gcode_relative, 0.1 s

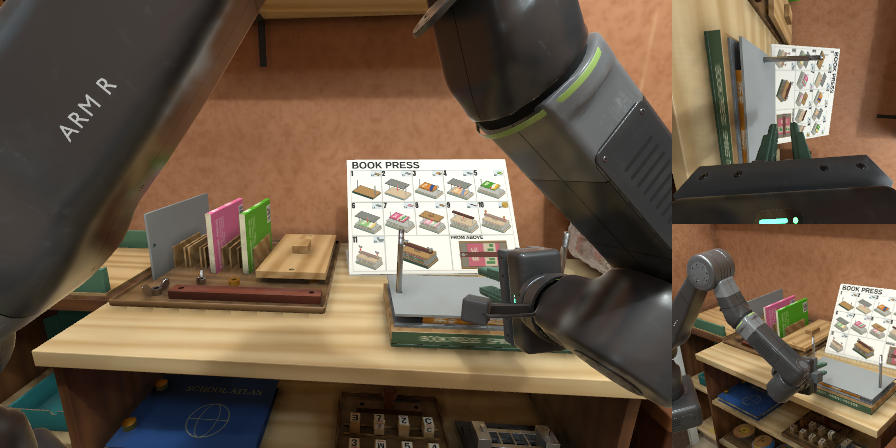R 567 -278 921, 81 54 -23, 14 19 97, 17. Base. Camera 73 -326 1118, 83 51 -24, 52 -85 0

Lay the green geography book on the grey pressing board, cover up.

G91 G1 X12.9 Y20.7 Z10.1 A-3.4 B1.5 C3.3 S17.4
